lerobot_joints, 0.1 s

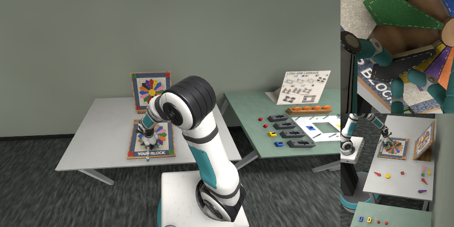R joints -42 27 122 -1 30 126, 392 293 37, 2 0 -100, 13 -99 0, 30, tips 0 -24 133, 106 -35 135, 13 18 132, -14 19 133, -104 -34 136. Torso joints 654. Base. Camera 19 184 797, 66 -4 -75, -5 -100 0
{"j1.pos": -41.7, "j2.pos": 27.4, "j3.pos": 121.6, "j4.pos": -1.3, "j5.pos": 30.3, "j6.pos": 125.5, "grip.pos": 19, "thumb_x.pos": 0.0, "thumb_y.pos": -23.8, "thumb_z.pos": 132.7, "index_x.pos": 105.9, "index_y.pos": -34.9, "index_z.pos": 135.2, "middle_x.pos": 12.5, "middle_y.pos": 17.6, "middle_z.pos": 132.5, "ring_x.pos": -13.6, "ring_y.pos": 18.9, "ring_z.pos": 133.3, "little_x.pos": -104.2, "little_y.pos": -33.9, "little_z.pos": 136.1, "t1.pos": 653.9, "forward.pos": 0.0, "left.pos": 0.0, "turn_left.pos": 0.0}

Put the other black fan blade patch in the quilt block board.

{"j1.pos": -41.7, "j2.pos": 29.0, "j3.pos": 120.8, "j4.pos": -3.1, "j5.pos": 29.8, "j6.pos": 126.7, "grip.pos": 9, "thumb_x.pos": 0.0, "thumb_y.pos": -21.1, "thumb_z.pos": 131.1, "index_x.pos": 105.9, "index_y.pos": -35.0, "index_z.pos": 135.2, "middle_x.pos": 12.4, "middle_y.pos": 16.6, "middle_z.pos": 132.0, "ring_x.pos": -13.1, "ring_y.pos": 15.2, "ring_z.pos": 131.4, "little_x.pos": -103.9, "little_y.pos": -33.8, "little_z.pos": 136.4, "t1.pos": 654.0, "forward.pos": 0.1, "left.pos": 0.0, "turn_left.pos": 0.0}
